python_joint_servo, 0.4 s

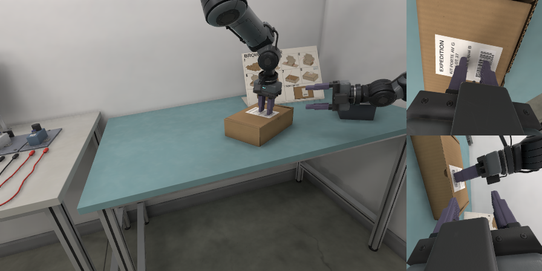R joints -8 35 -50 97 13 16 -69, 402 -64 148, 74 66 -10, 8 7 99, 60. L joints 60 15 -92 69 -58 -28 67, 515 41 91, 18 -8 -98, -92 -37 -14, 27. Torso joints 594. Base. Camera -196 567 408, 85 -30 -43, -37 -92 -10
right.servo_j([-0.132, 0.618, -0.873, 1.686, 0.235, 0.278, -1.199])
right.gripper.move(0.060)
left.servo_j([1.043, 0.256, -1.598, 1.207, -1.020, -0.492, 1.168])
left.gripper.move(0.027)
torso.move(0.594)
base.move(0.000, 0.000, 0.000)

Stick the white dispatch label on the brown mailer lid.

right.servo_j([-0.134, 0.620, -0.873, 1.691, 0.236, 0.275, -1.199])
left.servo_j([1.089, 0.410, -1.551, 1.417, -1.148, -0.464, 1.295])
left.gripper.move(0.068)
torso.move(0.593)
